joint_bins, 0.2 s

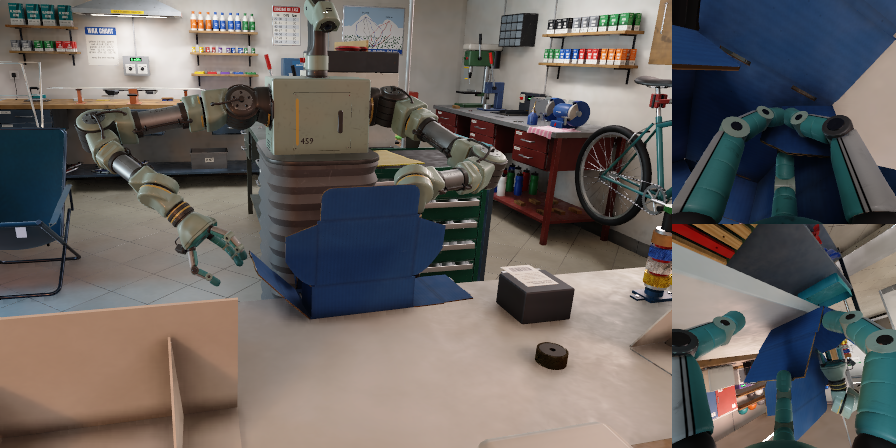R joints 28 83 -58 122 108 -31 -79, 384 -275 925, 36 65 -67, -36 76 54, 83, tips 0 -50 146, 43 25 147, -43 25 147. L joints 69 27 -81 96 109 -105 -20, 484 90 889, -5 -10 -99, 49 87 -11, 0, tips 0 6 145, 5 -2 146, -9 -4 147. Torso joints 425. Base. Camera 1543 -328 1393, -92 24 -30, 24 97 2

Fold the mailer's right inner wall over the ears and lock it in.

131 116 124 142 71 134 176 150 128 128 128 128 128 128 128 128 128 128 128 128 128 128 128 128 22 128 128 128 128 128 128 128 128 128 128 128 128 128
